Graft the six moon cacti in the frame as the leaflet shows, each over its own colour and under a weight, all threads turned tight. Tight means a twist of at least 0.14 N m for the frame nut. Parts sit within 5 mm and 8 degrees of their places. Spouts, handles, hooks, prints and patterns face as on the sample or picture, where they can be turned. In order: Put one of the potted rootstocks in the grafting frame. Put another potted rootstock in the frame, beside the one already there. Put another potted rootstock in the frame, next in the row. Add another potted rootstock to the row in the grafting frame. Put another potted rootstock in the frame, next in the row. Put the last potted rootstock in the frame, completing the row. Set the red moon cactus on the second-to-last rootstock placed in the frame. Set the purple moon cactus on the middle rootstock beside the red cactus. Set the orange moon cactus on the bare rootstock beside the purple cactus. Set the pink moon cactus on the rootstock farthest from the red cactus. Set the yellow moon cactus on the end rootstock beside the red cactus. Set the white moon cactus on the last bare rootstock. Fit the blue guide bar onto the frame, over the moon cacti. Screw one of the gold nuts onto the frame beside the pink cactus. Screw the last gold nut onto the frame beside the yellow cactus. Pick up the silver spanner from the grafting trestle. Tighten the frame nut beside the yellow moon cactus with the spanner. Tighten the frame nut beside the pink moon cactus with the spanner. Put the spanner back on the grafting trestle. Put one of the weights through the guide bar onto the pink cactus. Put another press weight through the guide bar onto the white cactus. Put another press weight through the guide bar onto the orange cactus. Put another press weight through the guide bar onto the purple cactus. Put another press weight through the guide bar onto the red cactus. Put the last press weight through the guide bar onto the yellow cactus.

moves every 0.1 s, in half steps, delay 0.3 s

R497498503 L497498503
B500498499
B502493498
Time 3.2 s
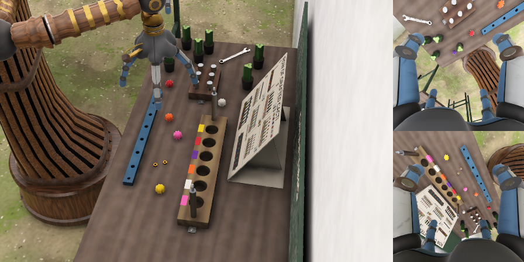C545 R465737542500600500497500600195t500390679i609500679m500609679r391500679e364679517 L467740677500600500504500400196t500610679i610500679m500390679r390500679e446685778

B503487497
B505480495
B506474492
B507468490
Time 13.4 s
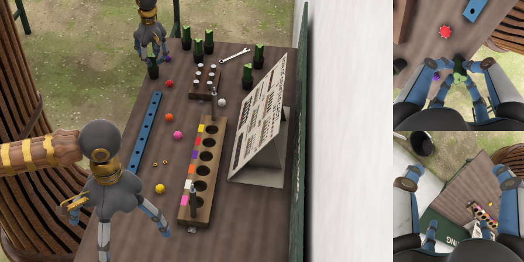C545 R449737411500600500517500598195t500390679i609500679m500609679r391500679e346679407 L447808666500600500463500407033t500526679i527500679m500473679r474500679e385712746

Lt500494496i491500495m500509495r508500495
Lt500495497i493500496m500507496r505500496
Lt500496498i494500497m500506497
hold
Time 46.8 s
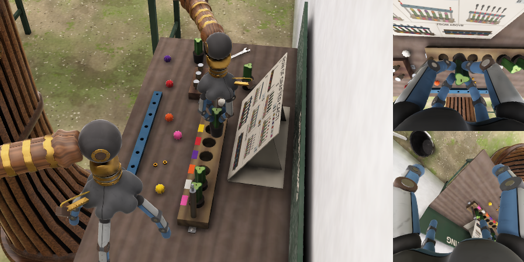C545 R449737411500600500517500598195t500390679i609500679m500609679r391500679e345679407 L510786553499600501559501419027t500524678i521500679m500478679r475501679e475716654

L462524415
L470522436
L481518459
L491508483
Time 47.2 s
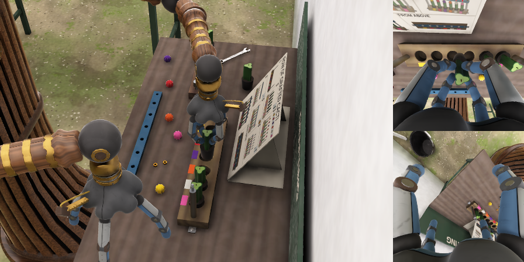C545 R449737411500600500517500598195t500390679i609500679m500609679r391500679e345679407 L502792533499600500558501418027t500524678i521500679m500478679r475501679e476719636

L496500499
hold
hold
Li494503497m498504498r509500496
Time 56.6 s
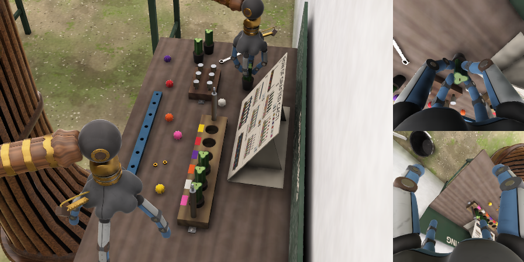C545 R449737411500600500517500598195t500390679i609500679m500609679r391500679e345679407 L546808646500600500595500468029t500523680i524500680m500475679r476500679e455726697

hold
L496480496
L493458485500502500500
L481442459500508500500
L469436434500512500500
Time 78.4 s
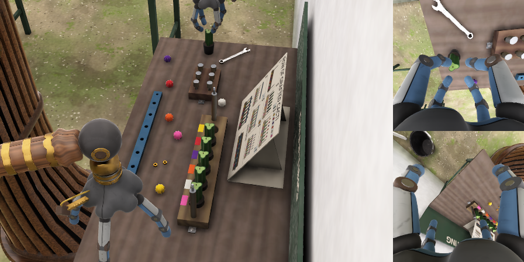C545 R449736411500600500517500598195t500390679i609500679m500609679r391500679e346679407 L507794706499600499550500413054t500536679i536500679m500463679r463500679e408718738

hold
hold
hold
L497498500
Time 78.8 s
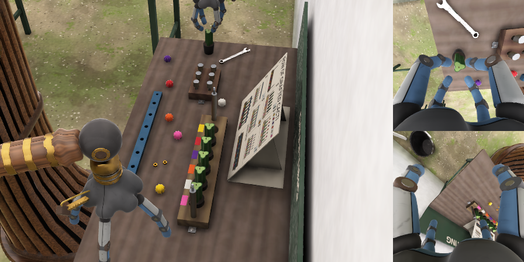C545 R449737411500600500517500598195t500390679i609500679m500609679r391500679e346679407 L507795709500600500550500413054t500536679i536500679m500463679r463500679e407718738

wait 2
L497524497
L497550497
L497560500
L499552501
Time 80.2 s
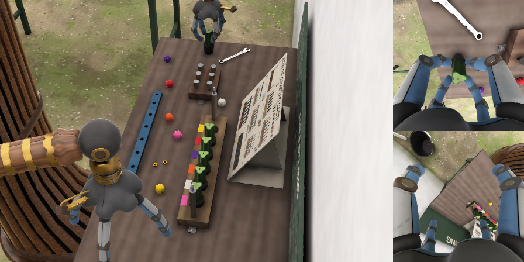C545 R449736411500600500517500598195t500390679i609500679m500609679r391500679e346679407 L507808709500600500550500413051t500535679i535500679m500465679r464500679e407724736

Lt500495500i495500500m500506500r505500500
Lt500495500i495500500r505500500
Lt500495500i495500500m500505500r505500500
Lt500495500i495500500m500506500r505500500
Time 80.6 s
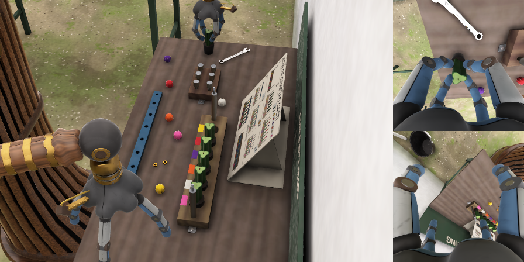C545 R449736411500600500517500598195t500390679i609500679m500609679r391500679e346679407 L507808709500600500550500413036t500527679i529500679m500472679r471500679e407724736

Lt500499500i500499500m500501500r506500500
Lr506500500
Lt500497499i496500499m500505498r502500499
Lt500493497i491500496m500510496r505500496
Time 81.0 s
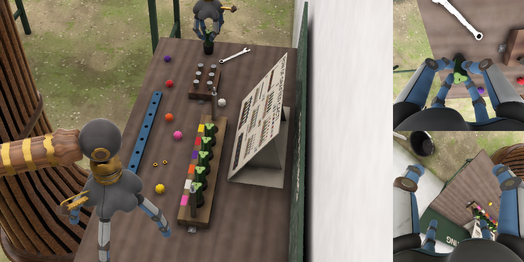C545 R449736411500600500517500598195t500390679i609500679m500609679r391500679e346679407 L507808709500600500550500413030t500524680i526500680m500475680r476500679e407724736

Li491501497r504500497
Li493500497m500508496
Lt500495498m500508497
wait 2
L498480493500498500500e508500497
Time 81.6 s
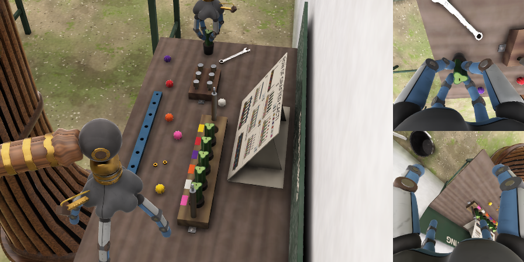C545 R449736411500600500517500598195t500390679i609500679m500609679r391500679e346679407 L507808709500600500550500413028t500523679i525500679m500476680r477500679e407724736

L498462482
L499448452
L498444421
L499446405500498500500t500494497i493501497m500509496r506501497
L499452400t500493497i492501497r507501497e545492482
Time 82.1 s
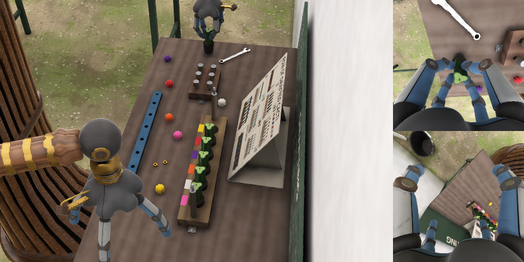C545 R449736411500600500517500598195t500390679i609500679m500609679r391500679e346679407 L507804707500600500551500414028t500524680i525500679m500476680r477500679e407723736

L499458397i492501496m500510495r507500496e550498476
L497460395499498501500e553498473
L497458398
L497456398500498500500
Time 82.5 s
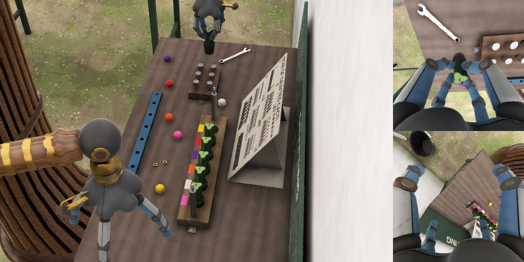C545 R449736411500600500517500598195t500390679i609500679m500609679r391500679e346679407 L507793687500600500551500414028t500523680i525500679m500476680r477500679e414720735

L497456398500498500500
L499456397
L499458397499498501500e567492453
L497458398e567494447
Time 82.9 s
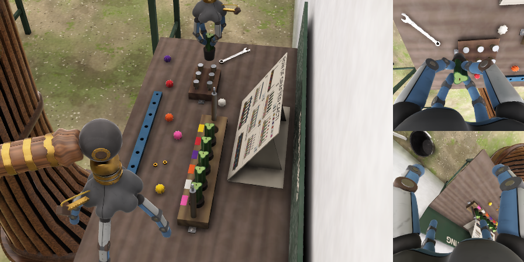C545 R449736411500600500517500598195t500390679i609500679m500609679r391500679e346679407 L507784665500600501553500415028t500523680i525500679m500476680r477500678e425718729

L497458398
L497458398499498499500
L497458398e569448442
L497456401499498501500e568440440
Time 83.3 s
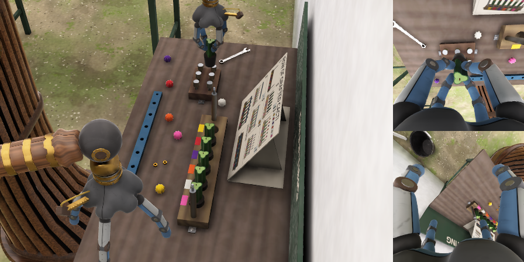C545 R449737411500600500517500598195t500390679i609500679m500609679r391500679e345679407 L507775642500600501554501416028t500523680i525500679m500476680r477500678e439715720

L499456400
L499458400
L499456400499498499500
L497460401
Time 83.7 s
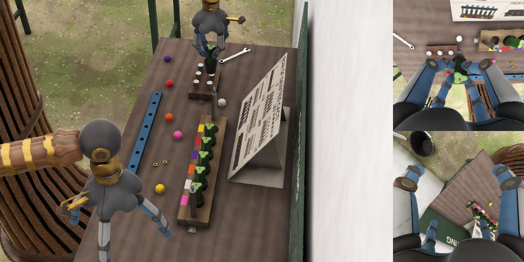C545 R449737411500600500517500598195t500390679i609500679m500609679r391500679e345679407 L507766619500600501555501417028t500523680i525500679m500476680r477500678e454705707

L497476401499498499500t500492496m501509496r506501497
L498496407e540502414
L497536428
L497574453497498500500
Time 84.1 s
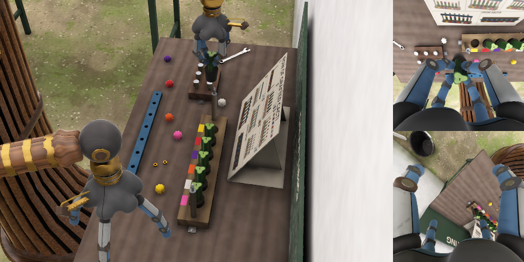C545 R449737411500600500517500598195t500390679i609500679m500609679r391500679e345679407 L507757596499600501556501417028t500523680i525500679m500476680r477500678e466699691

L498598476
L498606487499500499500
L498608490
L498602490e492560482
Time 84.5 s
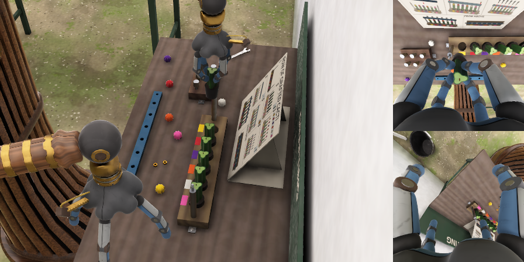C545 R449737411500600500517500598195t500390679i609500679m500609679r391500679e345679407 L507764579499600501557501418028t500523679i525500679m500476680r477500678e472703677

L496580493
L497554497
L499526501
hold
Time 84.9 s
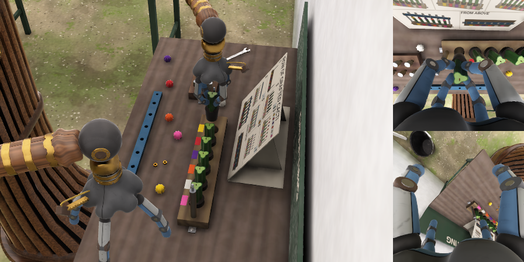C545 R449736411500600500517500598195t500390679i609500679m500609679r391500679e345679407 L507787575499600500557501418028t500523679i525500679m500476680r477500678e471715673

hold
hold
hold
hold
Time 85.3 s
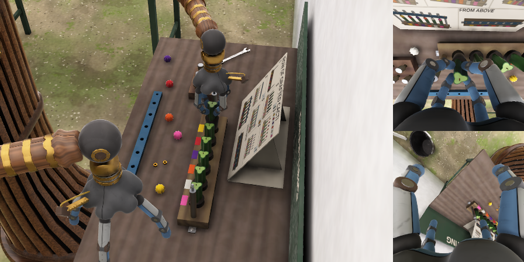C545 R449737411500600500517500598195t500390679i609500679m500609679r391500679e345679407 L507795575500600500557500418028t500523679i525500679m500476680r477500678e470719672

L497498503
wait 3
L499514504
L499532507
L499542507
L499540504
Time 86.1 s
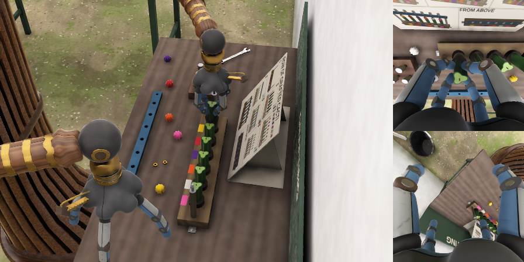C545 R449737411500600500517500598195t500390679i609500679m500609679r391500679e345679407 L507795575500600500557500418028t500523679i525500679m500476680r477500678e470719672

L499530501
L497520503
L497510503
hold
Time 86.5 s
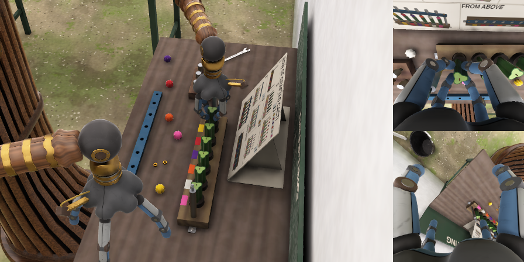C545 R449737411500600500517500598195t500390679i609500679m500609679r391500679e345679407 L507803575499600500557500418028t500523679i525500679m500476680r477500678e469723672

hold
Lt500494497i494501497m500507497r504501498
Lt500498499i498500499m500502499r501500499
Lt500501500i501500500m500499500r499500500
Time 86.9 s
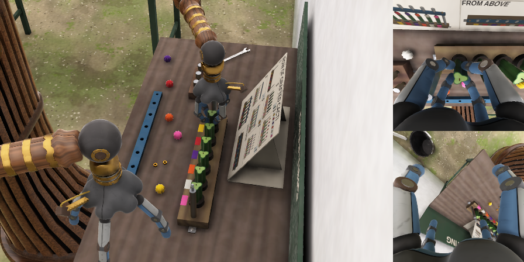C545 R449737411500600500517500598195t500390679i609500679m500609679r391500679e345679407 L507806575500600500557500418029t500524680i525500679m500475680r477500679e469724672

Lt500501500i501500500m500499500r499500500
Lt500502500i502500500m500498500r498500500
Lt500502500i502500500m500498500r498500500
Lt500506500i505500500m500494500r495500500
Lt500508499i508500500m500492499r492500500
Li505500500
hold
Lm500499500
Lr499500500
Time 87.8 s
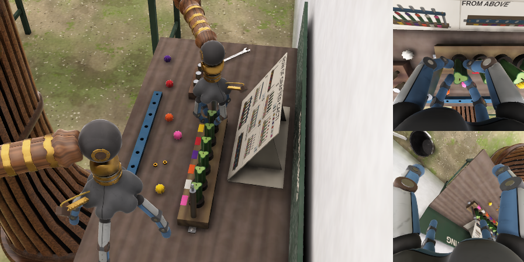C545 R449737411500600500517500598195t500390679i609500679m500609679r391500679e345679407 L507806575500600500557500418041t500531679i531500679m500470680r471500679e468724672

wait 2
L499482501
L497460503
L496432507
L492410512e509462508
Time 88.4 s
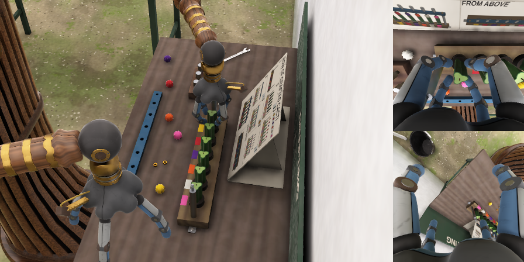C545 R449737411500600500517500598195t500390679i609500679m500609679r391500679e345679407 L507806575500600500557500418048t500534679i533500679m500466679r467500679e468724672

L491400519e507458513
L485404527t500498500i499500500m500501500r501500500e503456523
L476424543t500497499i495500498m500505498r504500499e494466536
L468450557t500499500i499500500m500501500r501500500
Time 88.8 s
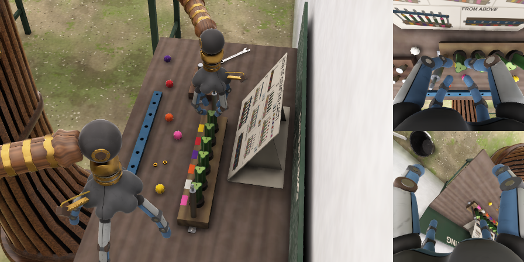C545 R449737411500600500517500598195t500390679i609500679m500609679r391500679e345679407 L507793576500600500557500418048t500534679i533500679m500466679r467500679e470718674

L458490573
L454524583
L453542585
L453548582
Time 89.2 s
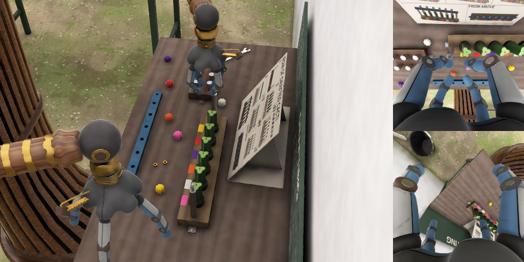C545 R449737411500600500517500598195t500390679i609500679m500609679r391500679e345679407 L502776585500600500557500418043t500532678i531500678m500469678r469500678e468710684

L451550580
L453548582e439530564
L453548582e435528563
L454550580e432524560
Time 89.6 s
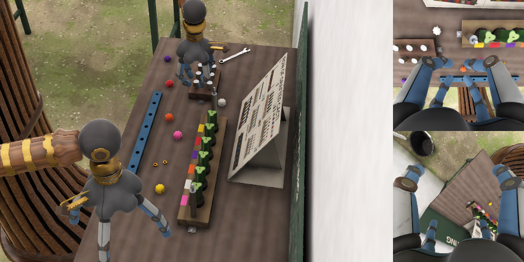C545 R449736411500600500517500598195t500390679i609500679m500609679r391500679e345679407 L492784602500600500557499418045t500532679i532500679m500468679r468500678e456715701

L455548582
L453548582
L453550582
L454550580
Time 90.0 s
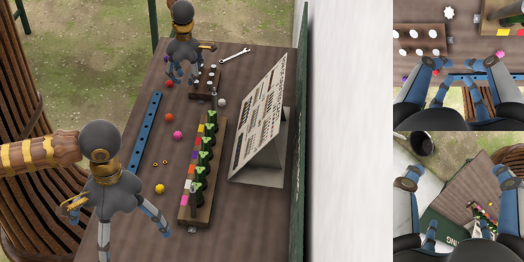C545 R449737411500600500517500598195t500390679i609500679m500609679r391500679e345679407 L482795620500600500557500418045t500532679i532500679m500468679r468500678e441721716

L454550578
L458548573e425510536
L469540553
L480530533
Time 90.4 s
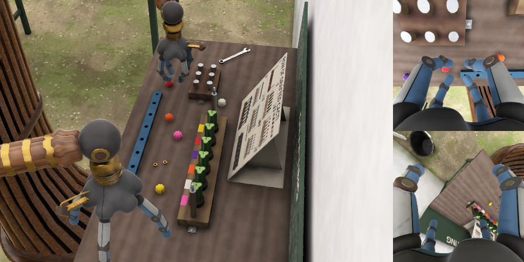C545 R449737411500600500517500598195t500390679i609500679m500609679r391500679e345679407 L472806637500600500557500418045t500532679i532500679m500468679r468500678e423723729

L492514517
L497504506
hold
hold
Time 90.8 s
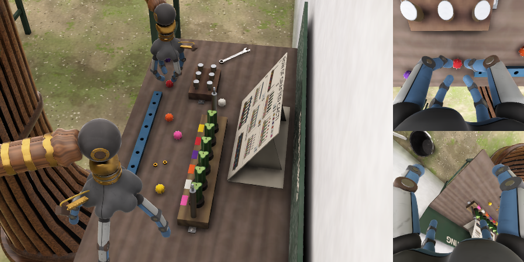C545 R449736411500600500517500598195t500390679i609500679m500609679r391500679e346679407 L465815649500600500557500418045t500532679i532500679m500468679r468500678e409724735

L496520502
L496540502
L499548501
L501542501
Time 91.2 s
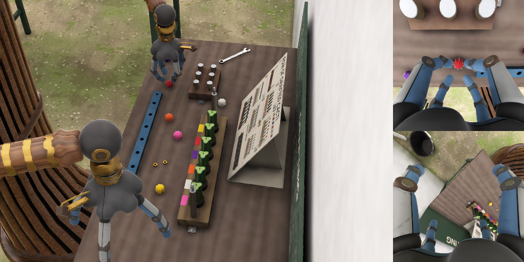C545 R449737411500600500517500598195t500390679i609500679m500609679r391500679e346679407 L465816650500600500557500418045t500532679i532500679m500468679r468500678e409724735

L499524501
hold
hold
Lt500498500i497500500m500503500r502500500
